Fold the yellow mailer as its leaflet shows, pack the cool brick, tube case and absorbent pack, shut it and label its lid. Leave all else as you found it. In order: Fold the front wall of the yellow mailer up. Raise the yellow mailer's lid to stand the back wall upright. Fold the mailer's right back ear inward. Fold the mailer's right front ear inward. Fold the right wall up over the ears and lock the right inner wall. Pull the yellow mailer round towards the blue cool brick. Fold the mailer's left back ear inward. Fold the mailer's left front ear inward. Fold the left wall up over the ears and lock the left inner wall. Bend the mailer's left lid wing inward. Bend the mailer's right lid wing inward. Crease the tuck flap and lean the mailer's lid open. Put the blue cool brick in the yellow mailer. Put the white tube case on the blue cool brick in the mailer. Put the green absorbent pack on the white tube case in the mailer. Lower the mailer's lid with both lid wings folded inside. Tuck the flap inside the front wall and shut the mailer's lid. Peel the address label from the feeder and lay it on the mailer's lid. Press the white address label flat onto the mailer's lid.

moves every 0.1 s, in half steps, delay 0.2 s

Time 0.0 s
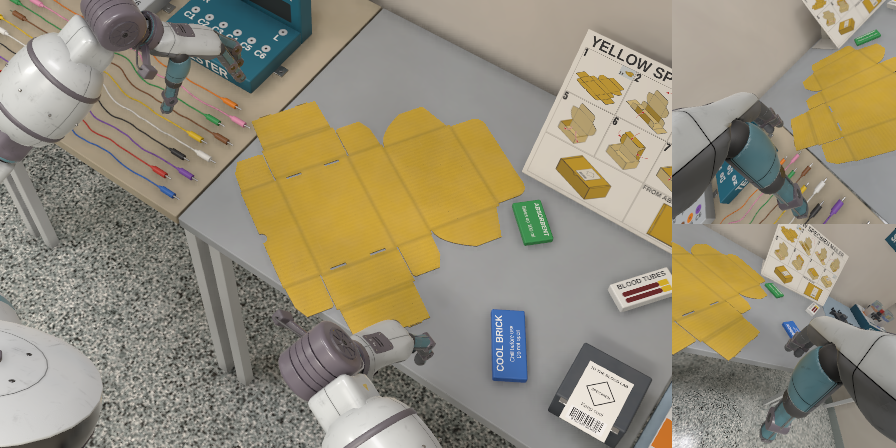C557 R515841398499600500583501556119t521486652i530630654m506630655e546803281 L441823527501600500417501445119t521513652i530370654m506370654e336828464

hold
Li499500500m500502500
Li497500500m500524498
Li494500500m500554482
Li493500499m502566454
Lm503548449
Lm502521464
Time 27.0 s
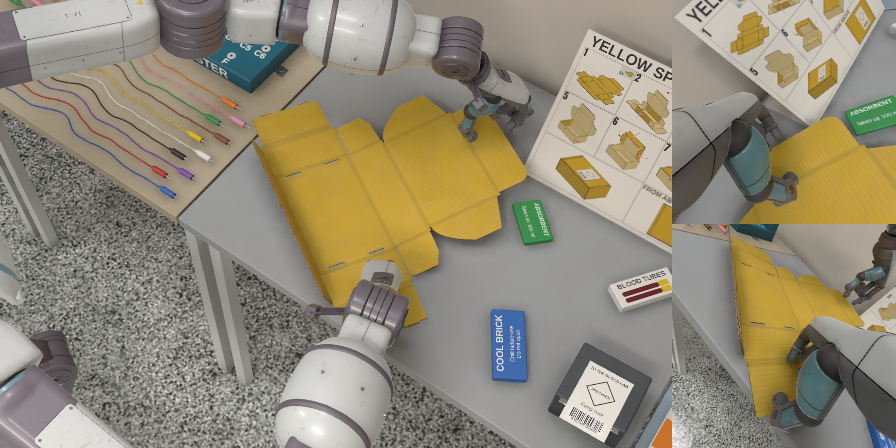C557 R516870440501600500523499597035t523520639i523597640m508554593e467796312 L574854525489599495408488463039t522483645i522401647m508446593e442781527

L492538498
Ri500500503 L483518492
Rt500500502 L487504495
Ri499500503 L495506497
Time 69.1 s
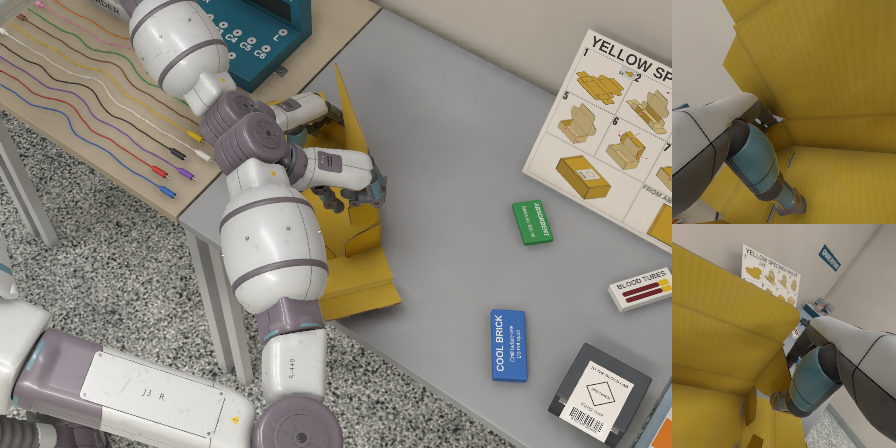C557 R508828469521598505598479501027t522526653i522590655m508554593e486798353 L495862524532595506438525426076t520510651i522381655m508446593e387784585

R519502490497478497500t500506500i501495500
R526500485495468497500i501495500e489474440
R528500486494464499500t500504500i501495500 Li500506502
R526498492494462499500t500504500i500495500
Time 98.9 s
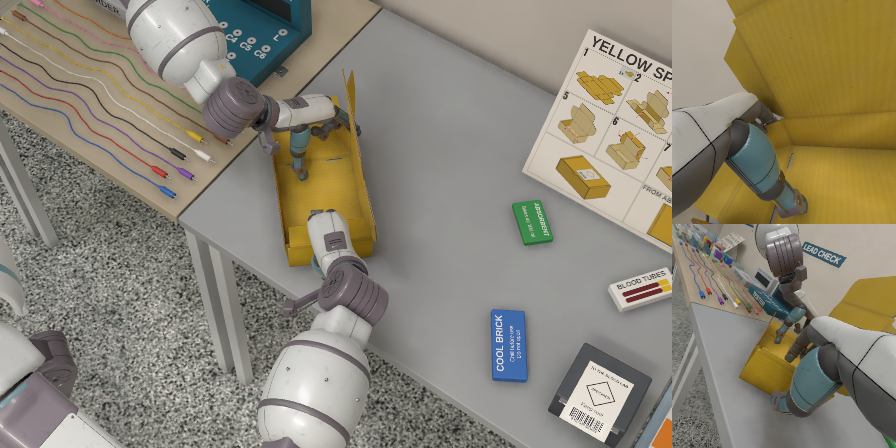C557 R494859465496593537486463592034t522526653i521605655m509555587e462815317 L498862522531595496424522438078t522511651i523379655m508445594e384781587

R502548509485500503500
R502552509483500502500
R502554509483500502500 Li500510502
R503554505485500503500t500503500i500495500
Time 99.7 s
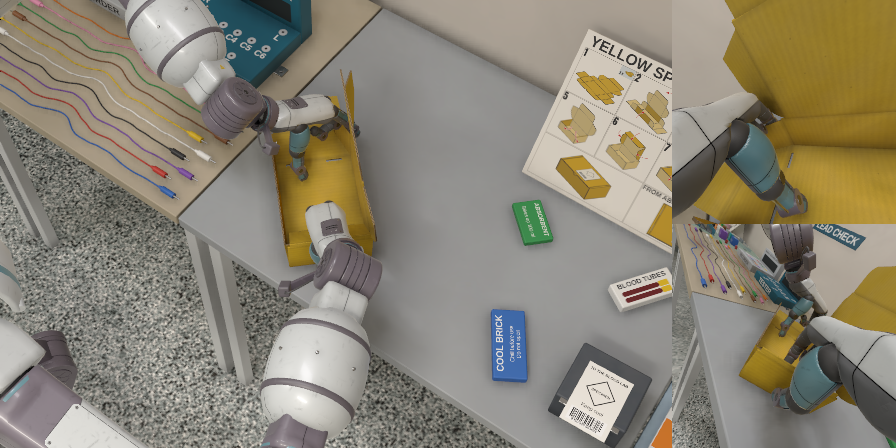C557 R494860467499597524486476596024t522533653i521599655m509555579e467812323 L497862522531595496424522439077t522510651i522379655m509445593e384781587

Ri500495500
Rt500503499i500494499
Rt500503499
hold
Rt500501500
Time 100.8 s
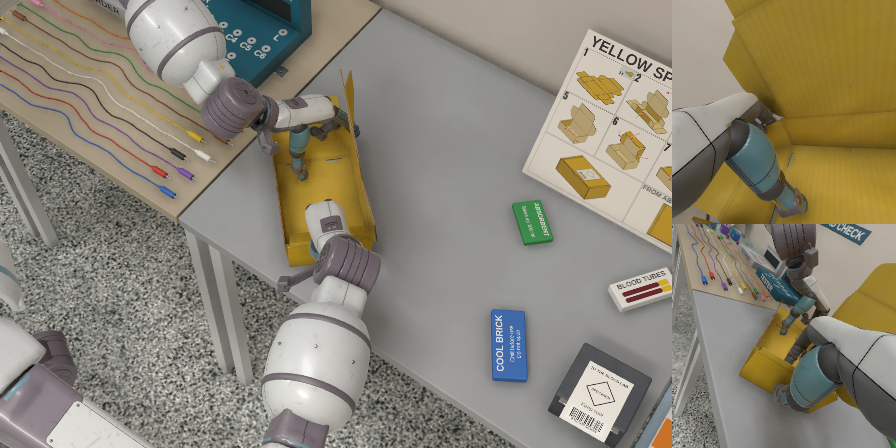C557 R494861468500598521485479597018t522538652i521597654m509555578e468811324 L497862522531595496424522439077t522510651i522379655m508446593e384781587

Rt500501500
Ri501496500
Ri500496500
R510508502500500502500 L510508502500500502500
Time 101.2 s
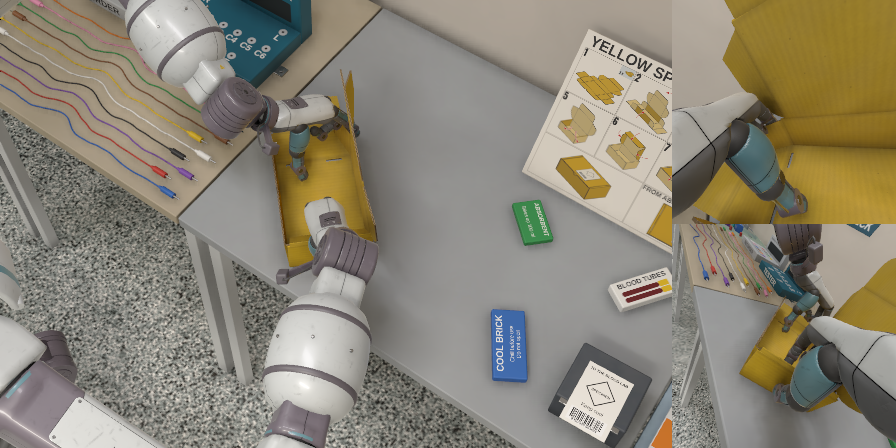C557 R494861468501599516485484598016t522538652i522595654m509555576e470811326 L497862522531595496424522439077t522510651i522379655m508446592e384781587

Ri500496500
Rt500501500i501495500 Lt499501501m500499502
Ri500496500 Lt501504501
Rt500502500 Lt502505501
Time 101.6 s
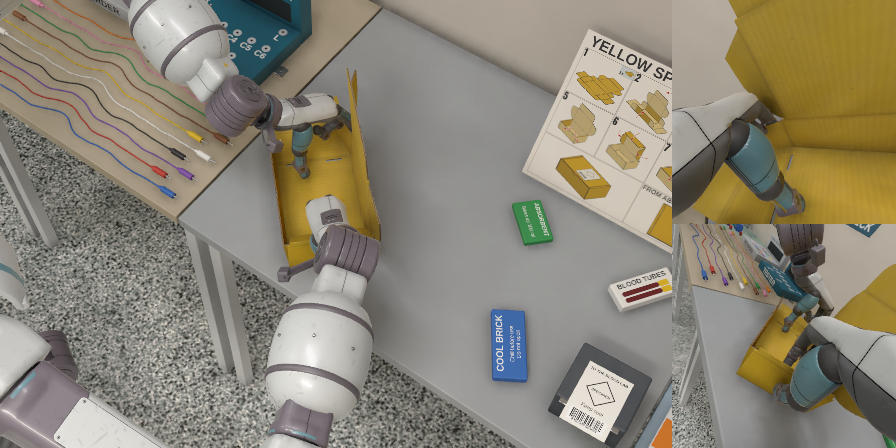C557 R495860468502599516485484598014t522539652i522592654m509554583e470810326 L499862522530595496424521438075t519509651i522380655m508445593e384781587

Rt500503500i500496500
R499530496499500504500 L498516498502502500500
R496552491498500508500t500503499i501496499 L493530496504504499500
R492566488497500512500t500504499i501495499 L489538495
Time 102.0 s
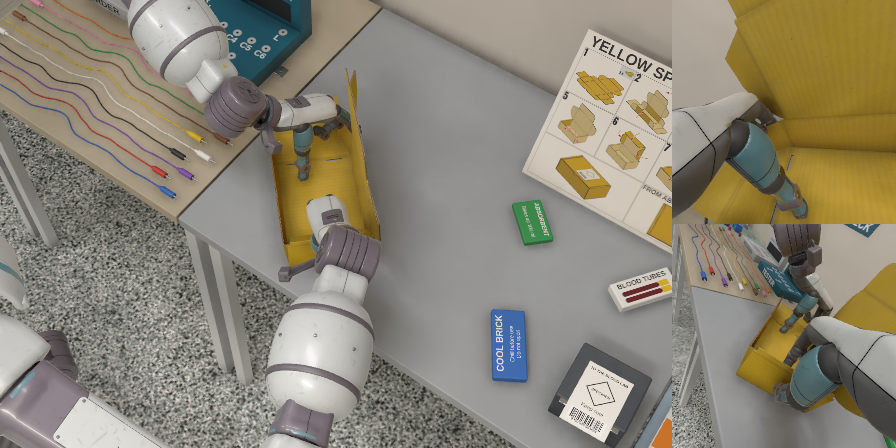C557 R495860468502599517485484598013t522539653i522591655m509554583e470810326 L499862522531595497425523438080t521514652i522380655m508446593e384781587

R492566488 L492540498504502501500m500498502e503514497
Rt500505499m500498507 Lt497503499
Rt501506499i501495500m500497507 L498540500506502499500t496505498i500509502
Rt501507499i501494500
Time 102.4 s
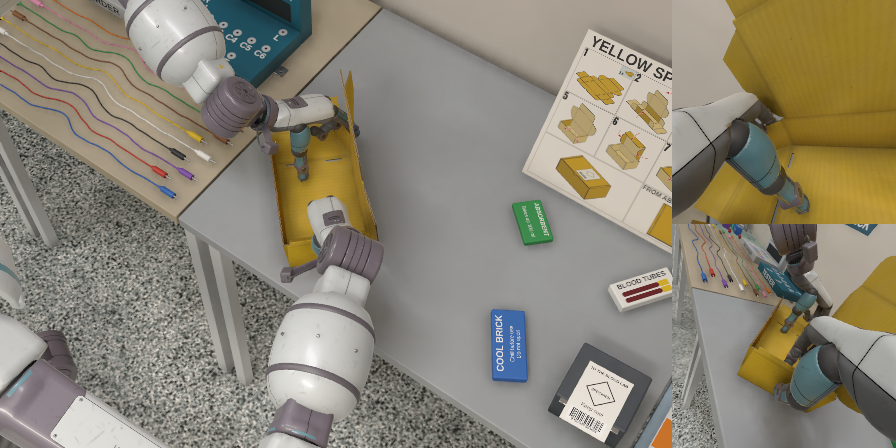C557 R495861468499599516485484598014t521540652i522589654m508557580e470811327 L497862522531595496424523439077t524511653i522380655m508446593e383781587

Rt501508498i501493499m500497506 Lt495506498
R494558488t501509498i501492499 Lt494506498i500510502
R495542487507502508500t501510497i501491498m500497505 Lt493507497
R493526484511502507500t501511497i501490498
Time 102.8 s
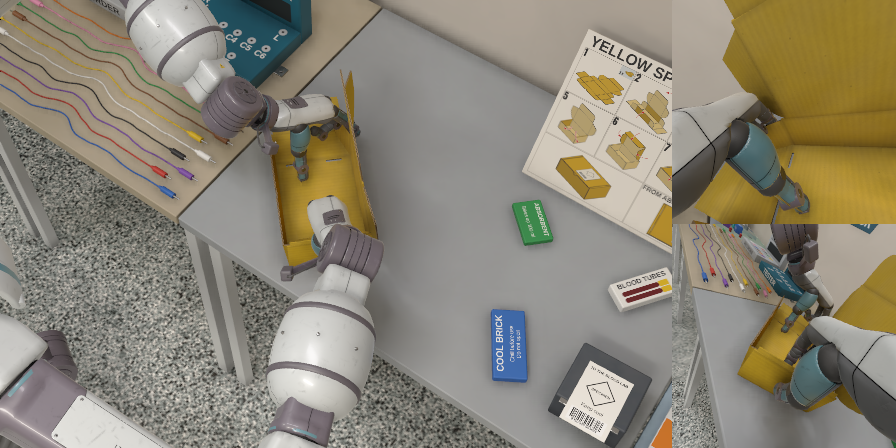C557 R494861468499599515485485598012t521540652i522588654m508558580e470811327 L497862522531595496424522440078t525510653i522378655m508446593e384781587

R495514485507500506500t501512497i501489498m500497503 Lt492508496i500509502
R497506485499500504500t502513497i502489498 Li500509502
R503500495493502503500t501512497i501489498m500498500e504486499
R504498499493502503500t501511497i502486497 L499538504t496501499
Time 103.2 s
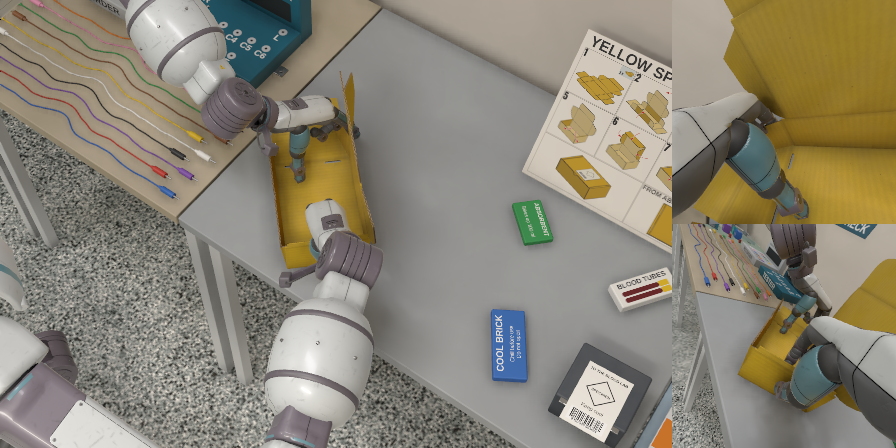C557 R493860466498598518485482597007t522544652i522586654m508556582e469811324 L497862521530595497423522440084t521516650i522379655m509445593e384781587

Rt501511497i502484497m501500497 Lt496498500
Lt496495501
R504500501500500500500 Lt496492502
R504500501t501511496i503483496m500500499 Lt496491503m500499501
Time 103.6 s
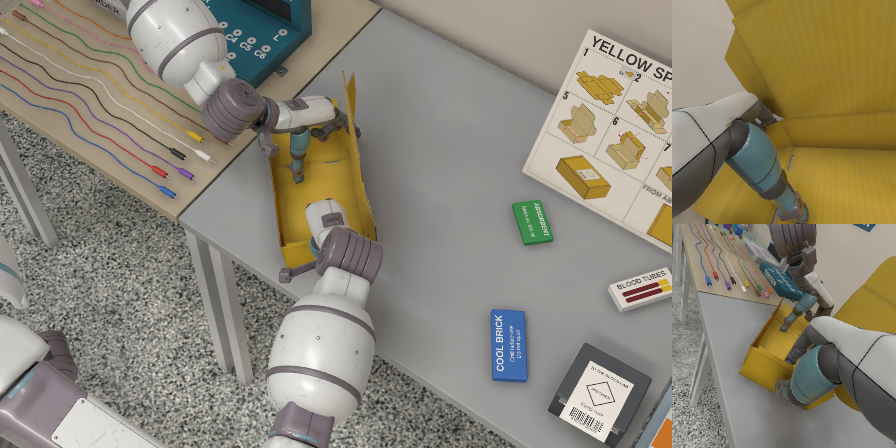C557 R493859465497599514486486598004t522546652i522586654m509556580e470809325 L498862521531595497423523440085t521518650i522379655m509445593e384781587

Rt501512496 Lt497490503
Lt497489503
R504502501504500501500 Li499509502
R504502499508500502500 Lt497491502
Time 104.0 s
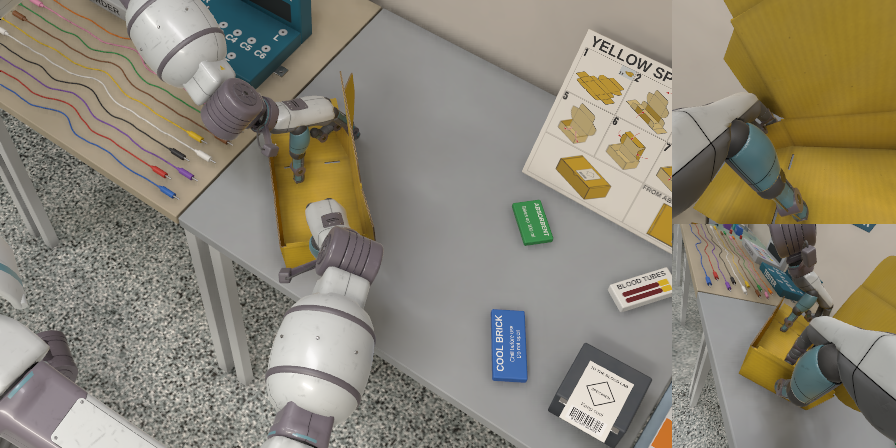C557 R493859465497599514486486598004t522547652i523586655m509556579e470809325 L497862521530595497423522440083t521516651i522379655m509445593e384780587

R504502499510500502500 Lt497492501
R504502499510500502500 Lm500499501
R504502501510500502500 Lt498492501
R504500501510500502500 Li500510502
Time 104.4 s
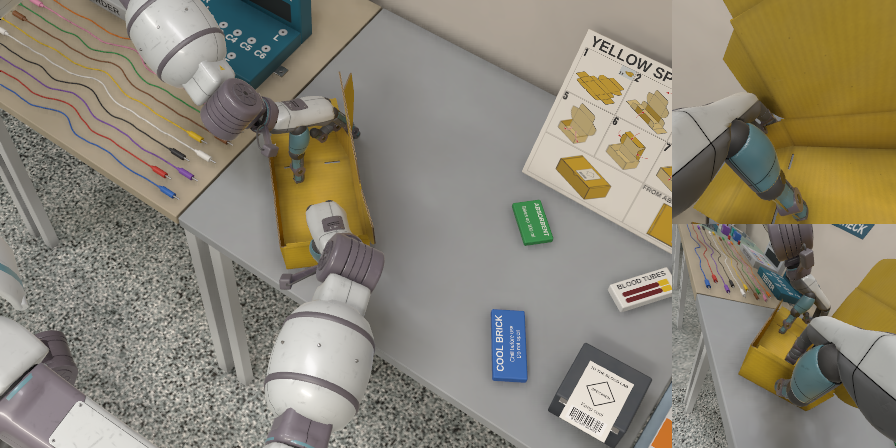C557 R493859465496598520486480597004t522547652i523585655m509556579e468810323 L497862521530595497423522440083t521516651i522378655m509446593e384780587

Lm500499501
R504502501 Lt498493502
hold
Lt499494502
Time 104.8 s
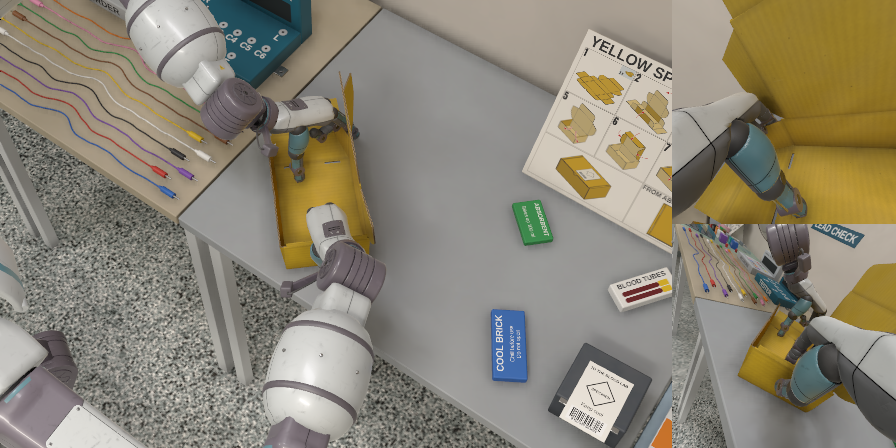C557 R493859465496597524486476596003t522546652i523584654m509556579e467811321 L497862521530595497423522440080t520513651i522379655m509446593e384780587

Lt499494501
Lt500495500
Lm499499501
Lt500494501
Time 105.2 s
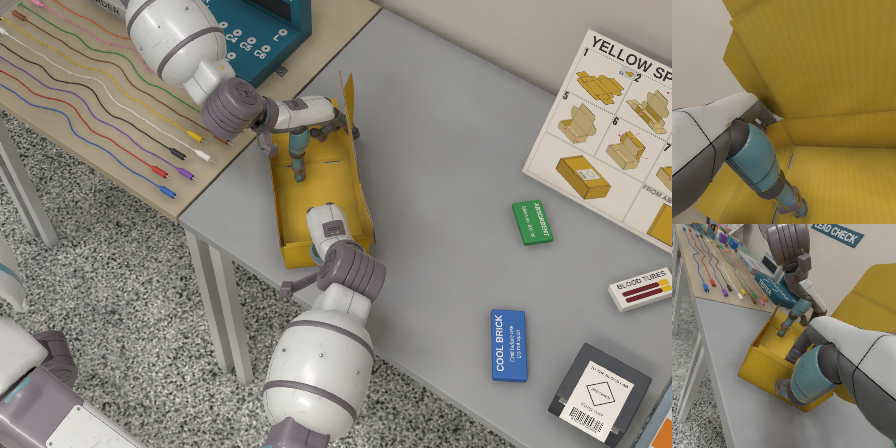C557 R493859465496597524486476596003t522546652i523584654m509556579e466811321 L497862521530595497423522440080t520513651i522379655m509446593e384780587

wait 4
Lt500494501
Li498509501
Lt500495501
Lm500498501
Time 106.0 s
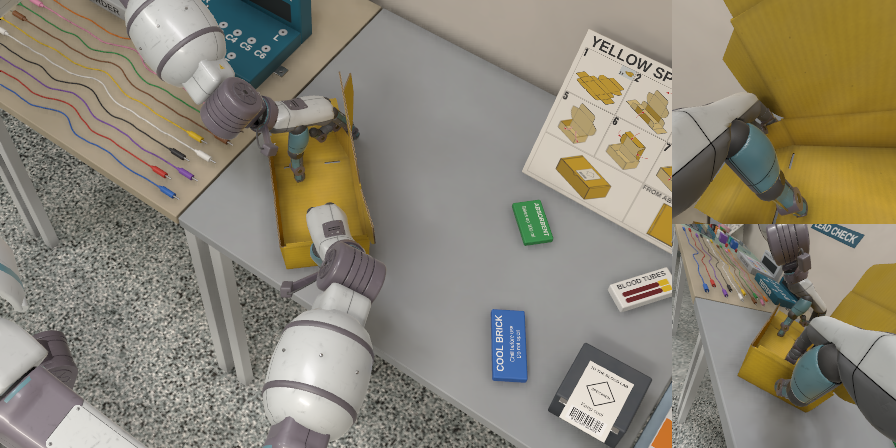C557 R493859465496597524486476596003t522546652i523584654m509556579e466811321 L497862521530595496423522440080t521513651i523379655m508446593e383780587

hold
hold
hold
hold
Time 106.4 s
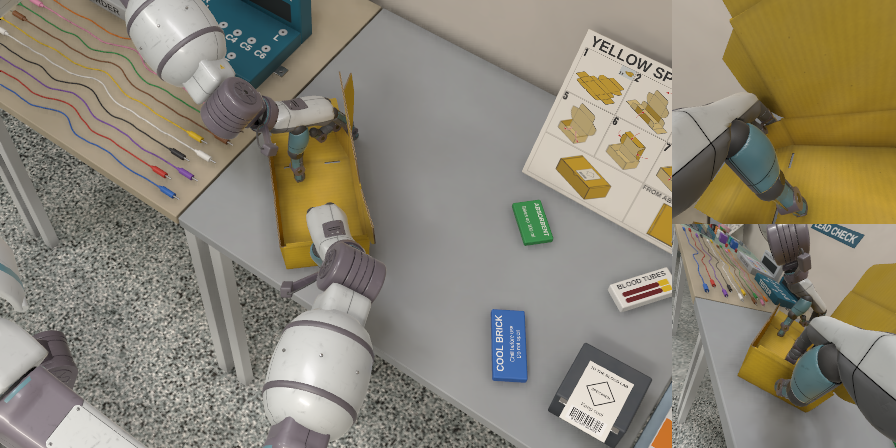C557 R493859465496597524486476596003t522546652i523584654m509556579e466811321 L497862521529596496423522440079t521512651i522381655m508446593e384780587

Lm500499502
Lt501496501
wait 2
R504502501502500500500 Li499507502
R503504497512500503500t501511497i501486497
R504506493522498503500t501510497i501487497
R504506493528498504500t501509497i501488497 Li500510502
R505506495524500503500t501508498i501489497 Lt502495501
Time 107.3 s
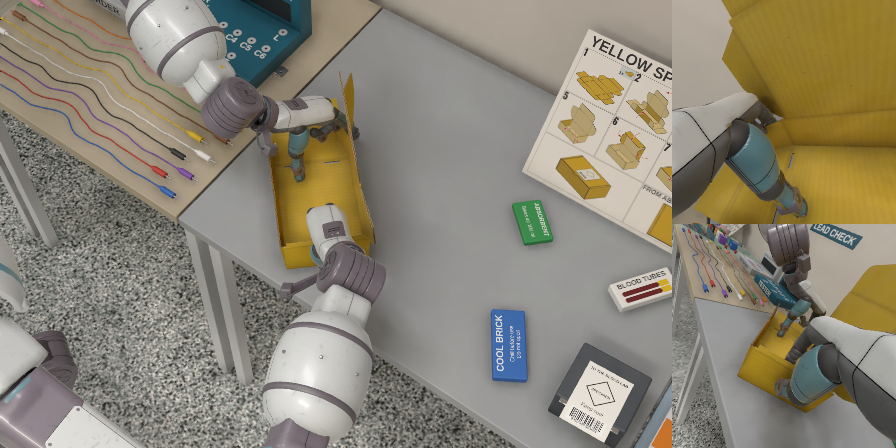C557 R493859465495596528487471595003t522547652i523584655m509556579e464813319 L497862521530595496423522441081t521513651i521378655m508446593e384780587

R504510499506500501500
R503516503488500499500t501507498
R503522507478500499500e529478519
R505530507476502499500
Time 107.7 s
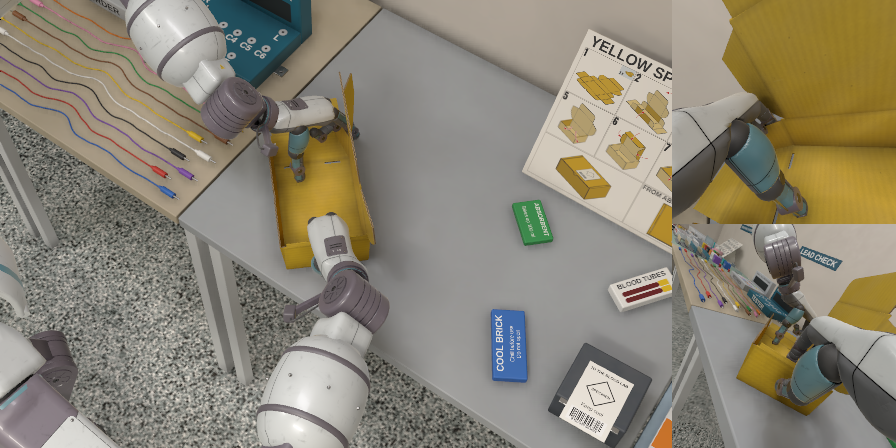C557 R493859465494592538486462591002t522548652i523585654m509556579e462815317 L497862521530595497423522441080t521513651i522379655m508446593e384780587

R503538505478500499500i501490498
R503546505484500500500t501506498
R503554503489500502500
R503560503 Li500510502
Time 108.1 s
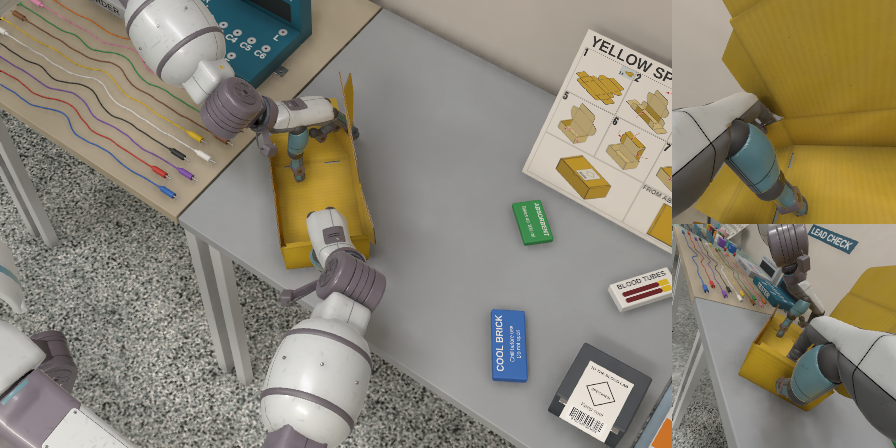C557 R493860465496596527486473595000t522549651i523583654m509556577e466811320 L497862521529595497423522441079t522512652i522378655m508446593e384780587

R504562501
R504564501i500496499
hold
Ri500499500
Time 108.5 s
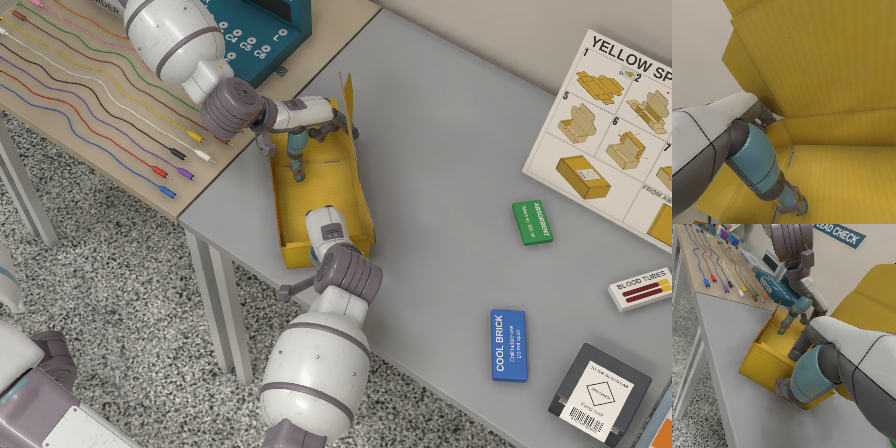C557 R494861465499597524486476596000t522548652i524576653m509558577e466811321 L497862521529596496422522441079t522511652i522378655m508446593e384780587

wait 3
R503542507494500507500t500504499m500499501
R502526511492500508500t500501500i500499500m500500501
R502512511490500508500t500499500i500501500
R503502507488500506500
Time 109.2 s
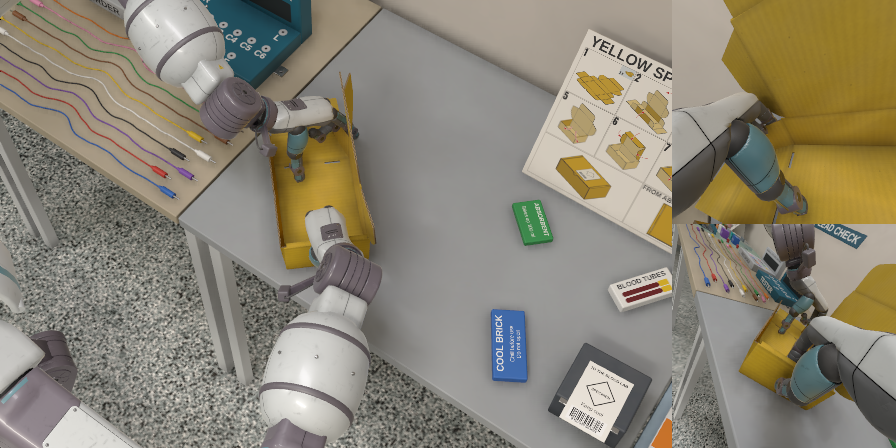C557 R494861465499597523485477596000t522547652i524576653m509558577e467811322 L497862521529596497422522441079t522511652i522378655m508446593e384780587

R503496507487500501500t501500500i500502500
R503492505490500500500t501500500i500501500 Lm500499502
R503494503494500501500t500499500i500501500m500500502
hold
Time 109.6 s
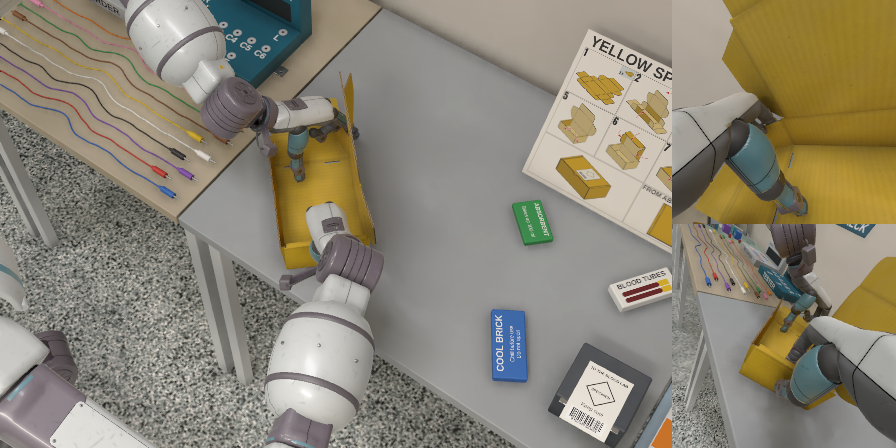C557 R493860465497599517486483598003t522545652i524579653m509557578e469810324 L497862521529596496422522441079t522512651i522379655m508446593e383780587

Rt500500499 Lm500498502
hold
Ri500498499
hold
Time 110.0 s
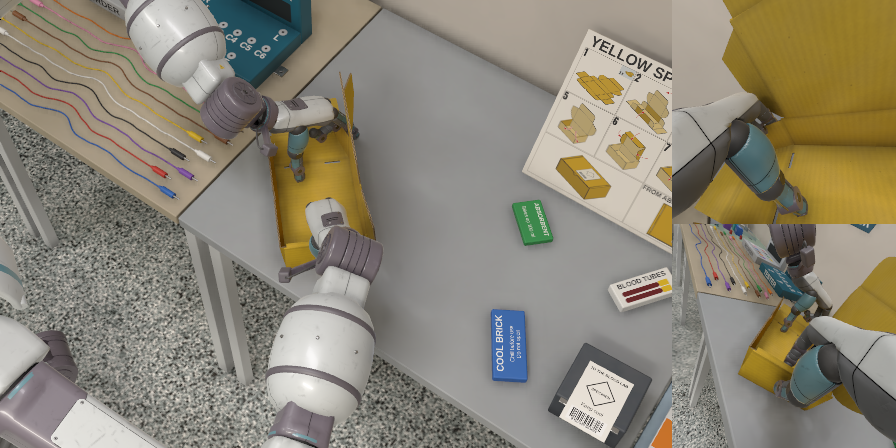C557 R493859465497599514486486598006t522544652i523581654m509557579e470809325 L497862521529596496422522441079t522512651i522379655m508446593e384780587

Ri500497499
R502506502t499495501i499504501m499497513 Lm500498501
Rt500499501i500501501m500497512 Lt502496501
Rt500504499i500497500m500498506
R504506501t500509498i501491499m500500496
Rt499492501i500498501m500500503
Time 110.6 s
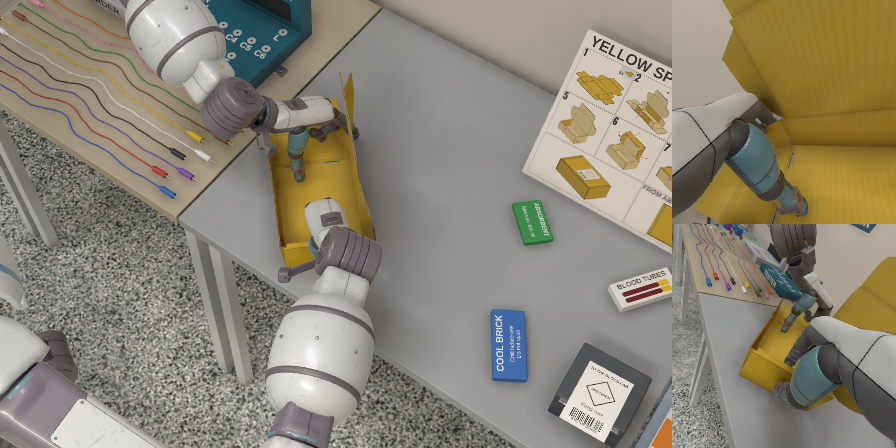C557 R493859465497599514486486598006t522543652i523584654m509554590e470809325 L497862521529595496422522441080t522512651i522379655m508446593e384780587

Rt499488502i500499501m500500503
Rt499487502m500500503
R505508503t500503501i500501500m500501503 Li499509502
R509508506498500500500
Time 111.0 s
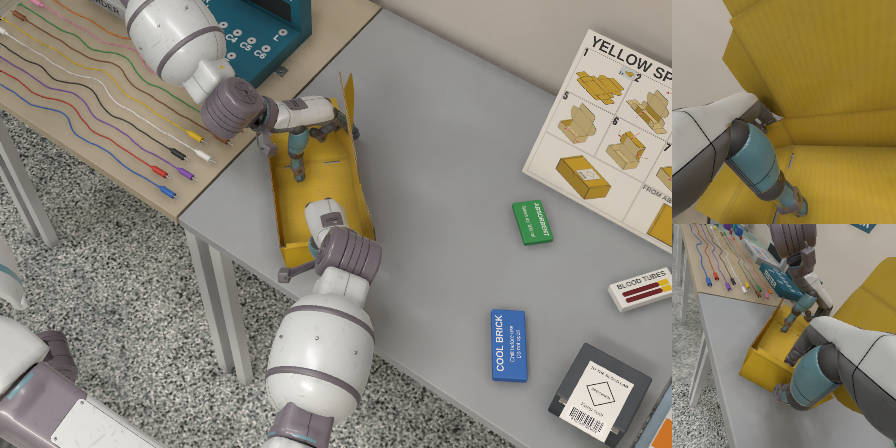C557 R493859465497599514486486598013t521534653i523582655m509554590e470809325 L497862521529596496422522441080t522512651i522379655m509445593e384780587

R509508506t500508500
Rt500507500
Rt500506500
Rt500506500
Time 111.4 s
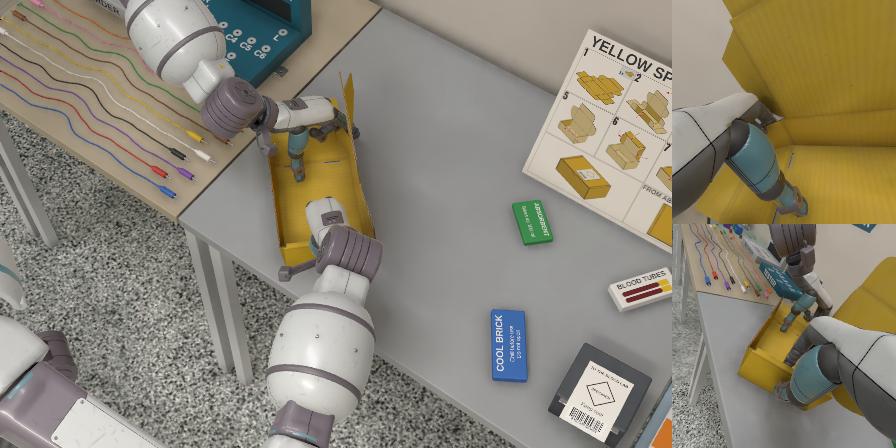C557 R494859466498599514486486598007t521542654i523583655m509554591e470809325 L497862521530595496422522441080t522513651i522378655m509446593e384780587

R505510503502500500500t501507497i501492498m499500501
R505510503506500501500t501514495i502484496m500500497
R506510501508500502500t502520492i503479494m500500496
R506508501509500504500i503483495m500500496 Lm500499502
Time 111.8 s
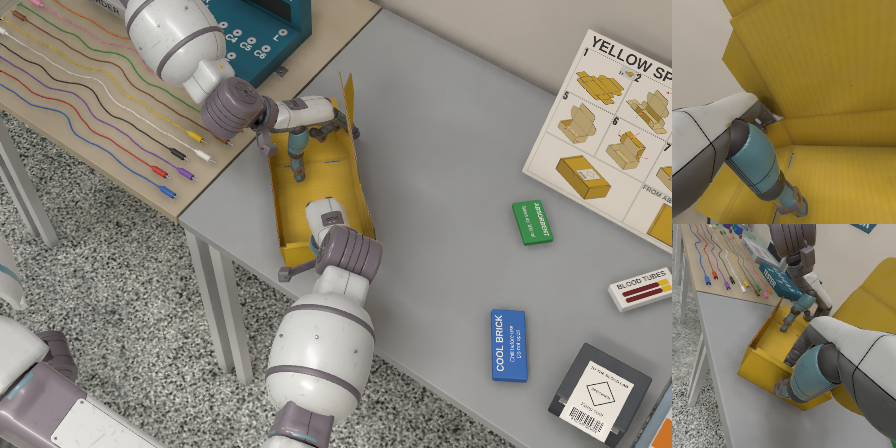C557 R494859466498599515486484598002t521544654i523579654m509555590e470809325 L497862521530595496422522441080t522513651i522378655m509445593e383780587

R506506501510500502500t502520493m500500496
R505504503510500502500m500500496e492502490 Li500510502
R503504505508500502500m500500496e494500490
Rm500500496
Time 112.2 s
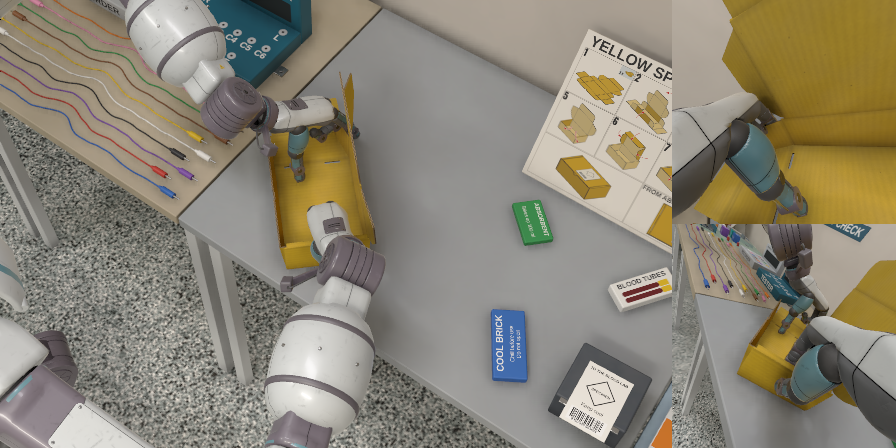C557 R494859465497598521486478597000t522547653i524577654m509555585e468810322 L497862521530595496422522441080t521513651i522378655m509446593e383780587

hold
Rt502517494m500501497
hold
hold
R505506497514498503500
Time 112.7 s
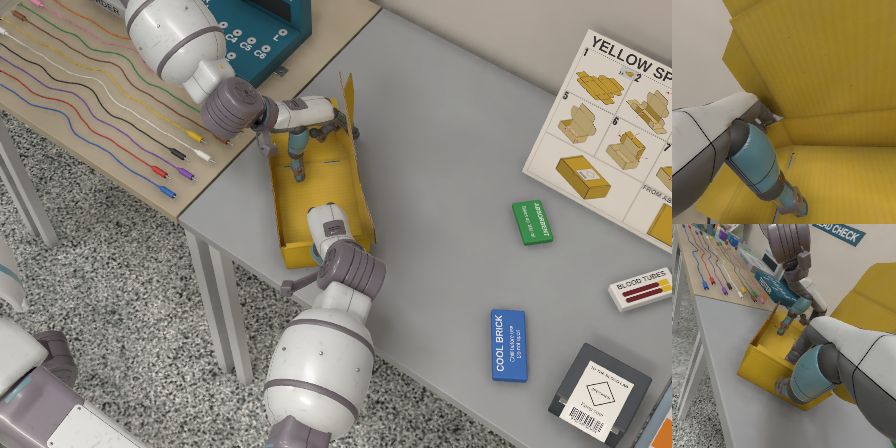C557 R494859465497597523486477596000t522547653i524577654m509555580e467810322 L497862521530595497422522441080t521513651i522379655m509446593e383780587

R504508491524498503500t501514495i501488496m500500499 Li500509502m500498501
R505508489530500505500t501513496i501489497
R506508493524500503500t501509497i501489497
R506510499508500502500t502508498
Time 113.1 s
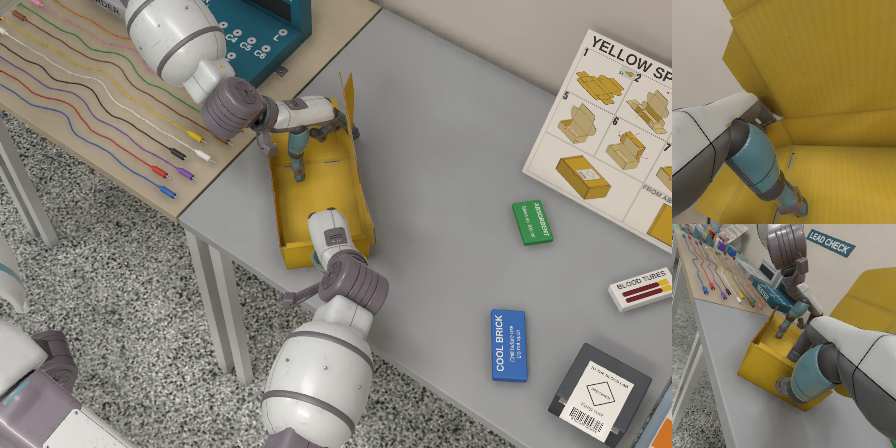C557 R494860464495594535486465593000t521550652i523579654m509556579e463813317 L497862521530595496422522441080t522513651i522378655m509446593e383780587

R505514503488500499500t502506498
R505522507478500497500i502488497
R505532507476500497500t502505499 Lm499498502
R505538505478502499500t501504499
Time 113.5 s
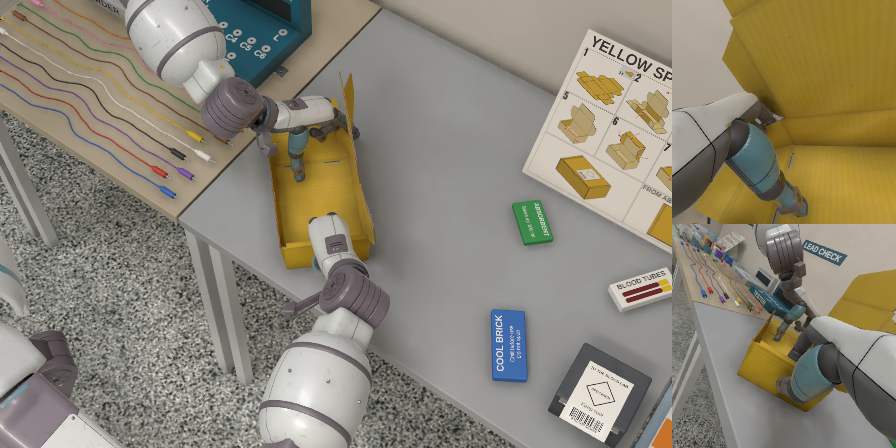C557 R494860464495594534486465593000t522551651i523580655m509556579e462814317 L497862521530595496422522441080t522513651i522378655m509445593e383780587

R505548503484500500500t501506498 Lt502496501
R503556503489500502500i501490497e507504514
R504562501t500506498e502510511
R504564501
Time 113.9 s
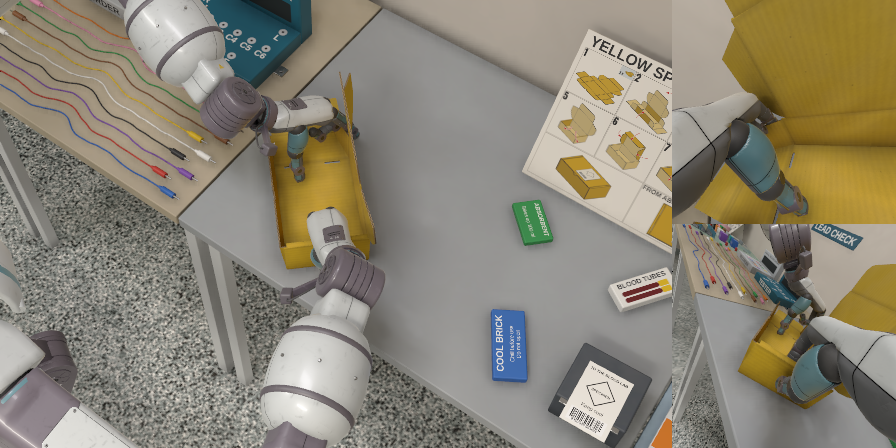C557 R494860464498597525486475596000t522551651i524578654m509556576e466811320 L497862521530595496423522440080t522512652i523378655m508445593e384780587

R504566501 Li498510502
Lm500499502
hold
R504566501
Li498511502m500498502
hold
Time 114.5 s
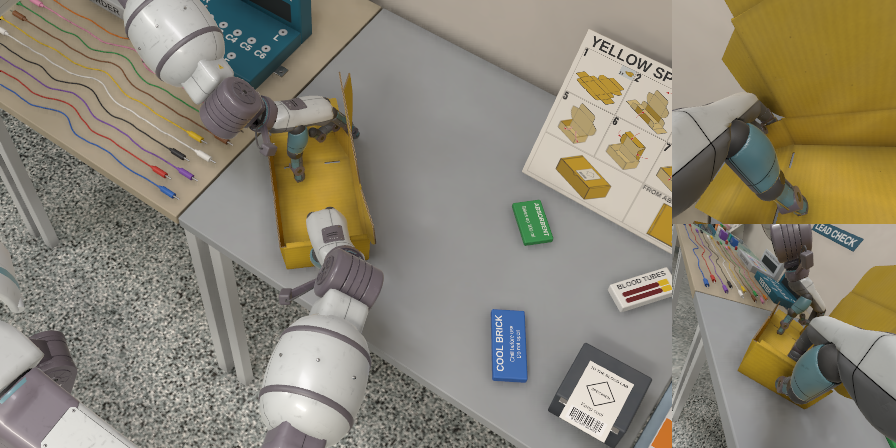C557 R494860464499597526486474596000t523550651i523578654m509557575e466810320 L497862521530595496423522441079t522512652i522378655m508446593e384780587

Li498511502
Lt501497501
hold
R503556507490500506500t500503499i501495499m500500502 Lm500498502
R502540517488500506500t499500500i500499500m500500501 Lt501497500
R502524519487500505500t500499500i500501500
R503512515485500505500 Lt501496501
R502502509485500503500t501502499i500502500
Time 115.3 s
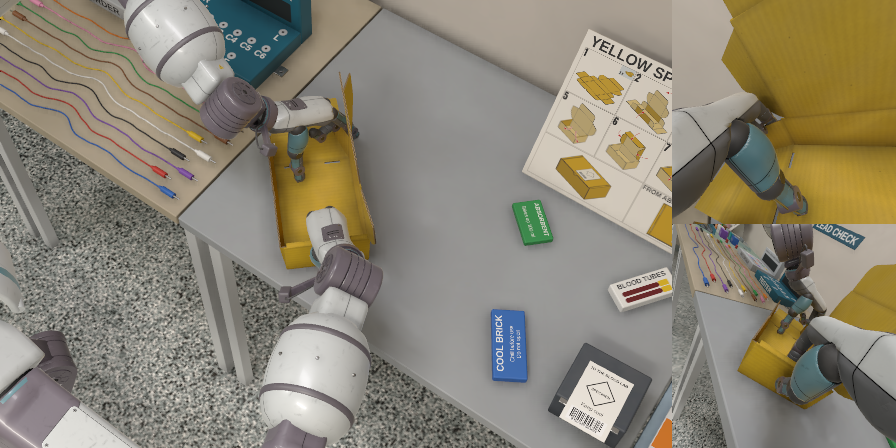C557 R494861465499597523486477596000t522547652i523578654m509557574e468810322 L497862521529596497423522441080t521512651i521378655m509446593e384780587

R503496507487500501500t501501499m500500502 Lt502495501
R503494505491500502500t500499499i499504500m500499502
hold
R503502503498500502500m500500501
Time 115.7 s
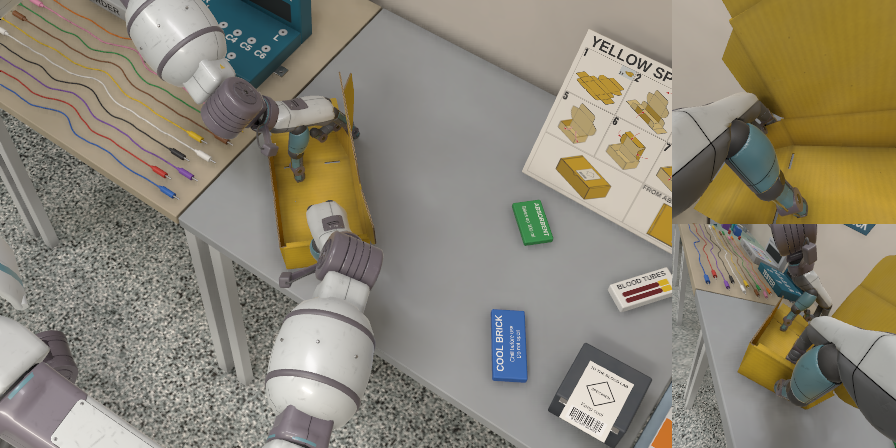C557 R494860466498599515486485598005t522544653i523582654m509557576e470809325 L497862521529595496423522441080t521513651i521378655m509446593e384780587

Rt501501499
hold
Rt501502499i500499499
Rt499499500i500497499m500498515
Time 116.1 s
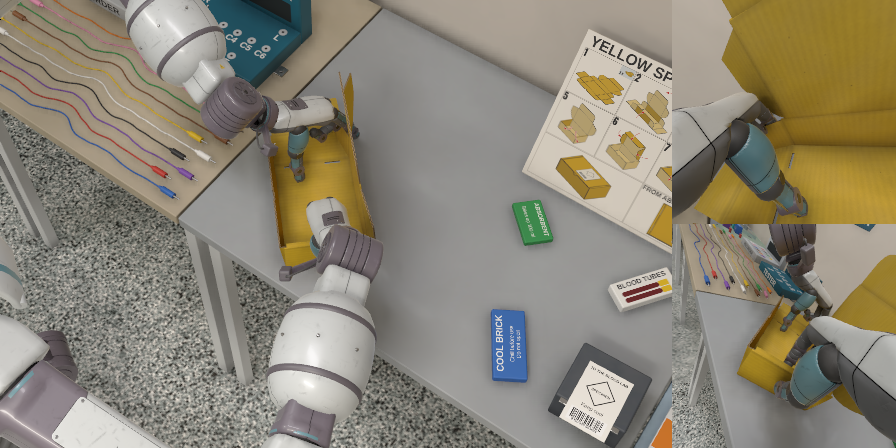C557 R494859466498599514486486598008t522543652i523585655m509556578e471808325 L497862521529596496422522441080t522513651i521378655m509446593e384780587

R503506503t500507498i502488497m500498512
Rt501516495i503480495m500499505
R503506503500500500500t502519494i503481495m500500496 Li500510502m499498501
hold
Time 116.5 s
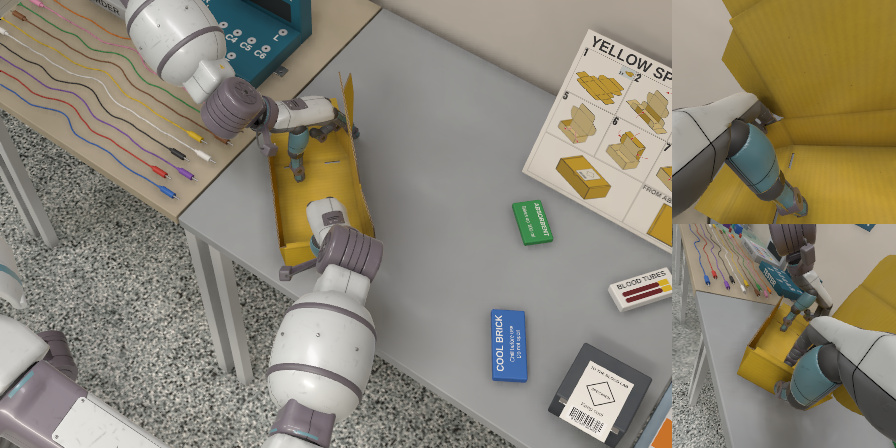C557 R494859466498599514486486598002t522544651i524578653m509554588e471808325 L497862521529596496422522441080t521513651i521378655m509446593e384780587

Rt502518494m500500496
Rm500500496
R503504505504498501500m500500496 Lm500499502
R503504503508498502500m500501497
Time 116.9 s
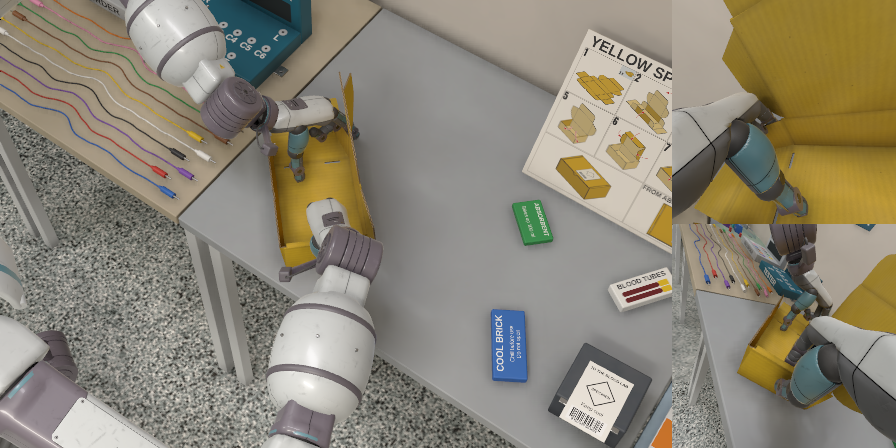C557 R494859466498599513486486598000t522546651i524576653m509554583e470808325 L497862521529596496423522440080t522513651i523379655m508445593e383780587

R503504503512500503500i502487496 Li498509502
R503504503512500503500m500502498
R503504505510500502500 Lm500499501
R503504505510500502500
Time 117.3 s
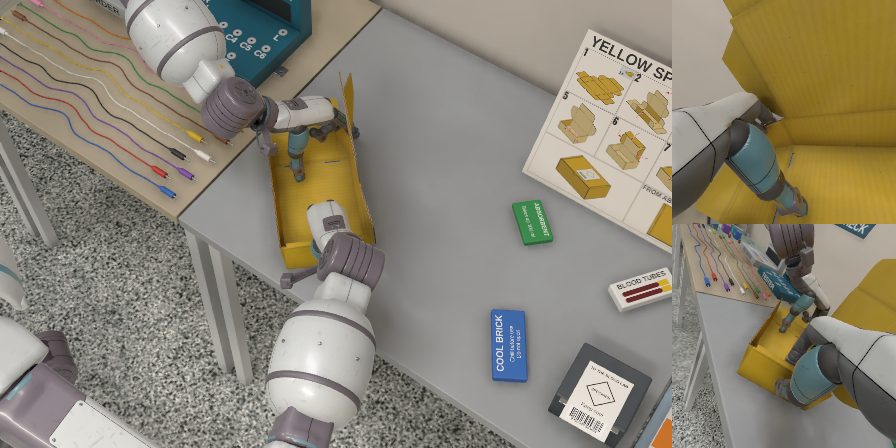C557 R494859465497598520486480597000t523547651i524576653m509555579e468809323 L497862521529595496423522440081t521513651i522377654m508446593e383780587

Rt502517494
hold
hold
hold
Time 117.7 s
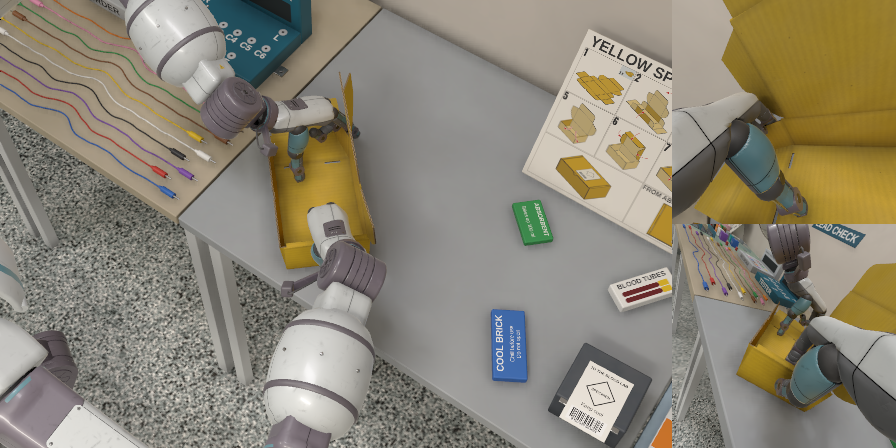C557 R494859465497597523486476596000t522547651i524576653m509556578e467810322 L497862521530595496423522441081t521513651i521377654m509446593e383780587

Lt503495501
hold
hold
Li500511502
hold
Lt504495501
Lt504496501
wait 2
Lt504496500i499509502
hold
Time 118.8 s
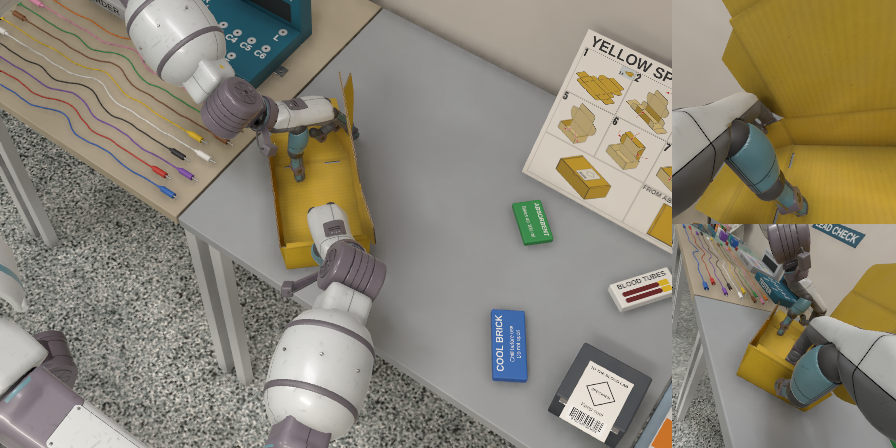C557 R494859465497597523486476596000t522547651i524576653m509556578e467810322 L497862521529596497422522441079t522512651i522379655m509446593e383780587

Lt504496501
Lt505495501
Rt503518493 Lt504495501
hold
hold
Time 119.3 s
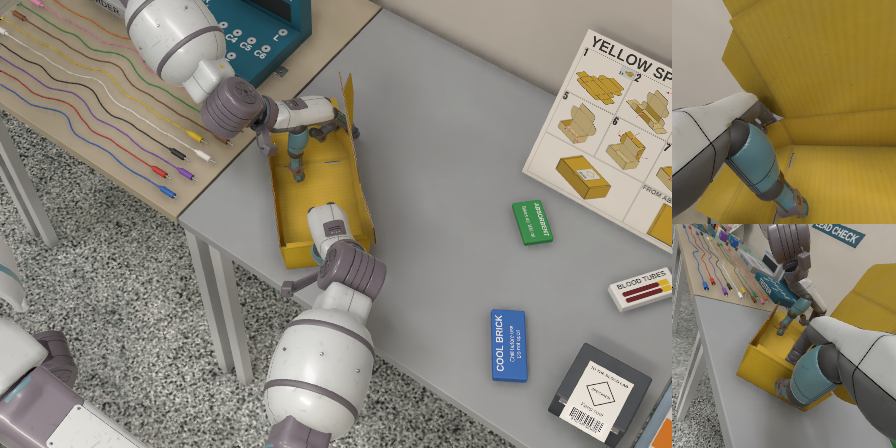C557 R494859465497597523486476596000t523547651i524576653m509556578e467810322 L497862521529596497422522441081t522513651i522378655m509446593e383780587

R503504507
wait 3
Lm499498502
hold
hold
R503504505504500501500
R502506498512500503500t503513495i501491497
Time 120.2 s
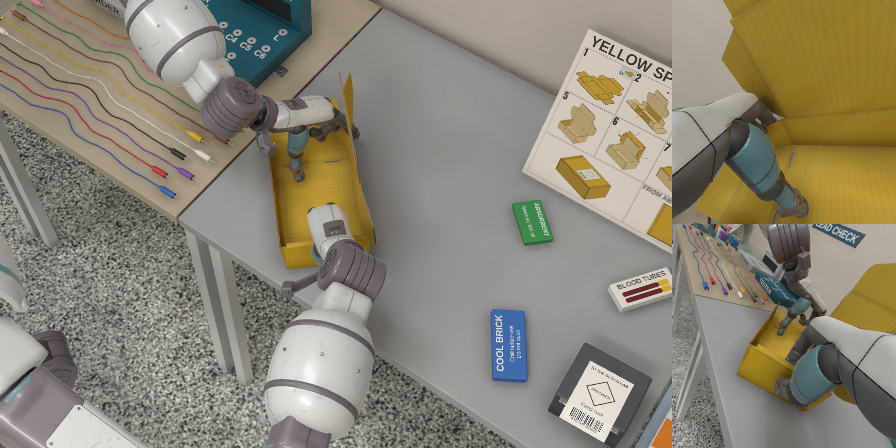C557 R494859465497597523486476596000t523547651i524576653m509556578e467810322 L497862521529596496422522441081t522513651i522378655m508446593e383780587

R504508491521500505500t503511496i501493498
R505508489528500504500t503509497i501494498
R504508493526500504500t503507498i501493498e471520475 Lm500498502
R504510499508500502500t502505499i501492498
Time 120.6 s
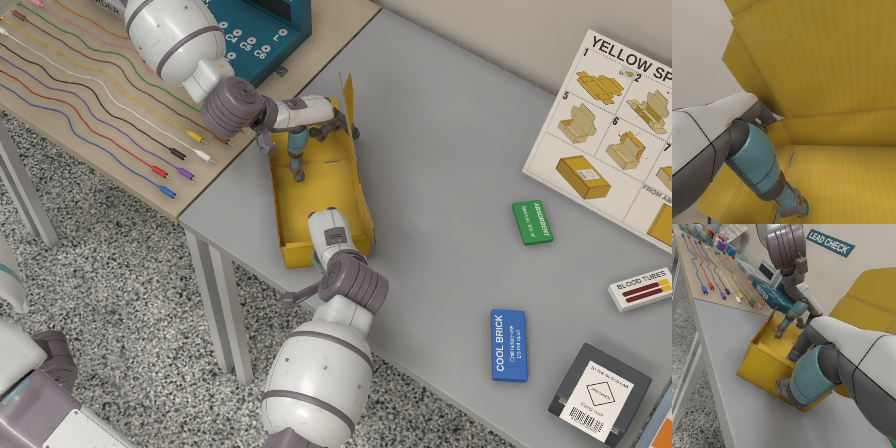C557 R494860464495594535486465593000t523550650i523579654m509556578e463813317 L497862521529595496422522441081t523513651i523378655m508446593e383780587

R503514503488500499500t502503499
R505520505476500497500t502502500
R505530505476500499500t502503500
R505538503480500500500 Lm500498501
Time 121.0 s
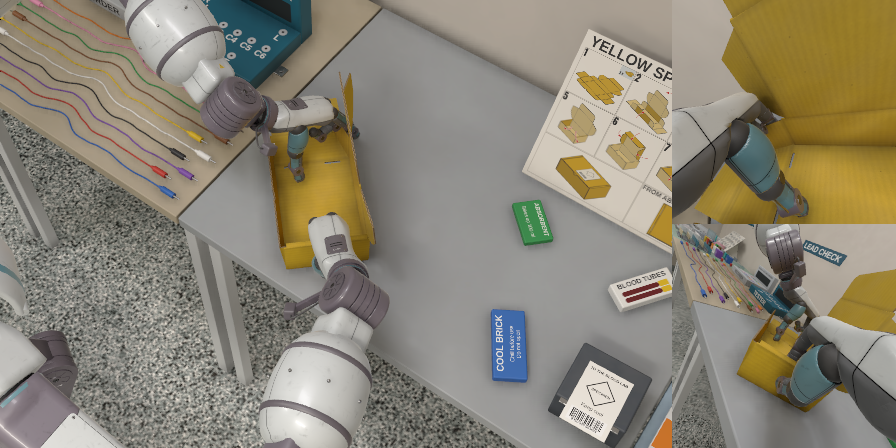C557 R494860464496594533486467593000t523550650i523580654m509556578e464812318 L497862521529596496422522441081t522513651i522378655m508446593e383780587

R503546503484500500500t499503499 Li498511502
R503554503i501491498 Li498511502
R504560501
R504564499 Lm500498502
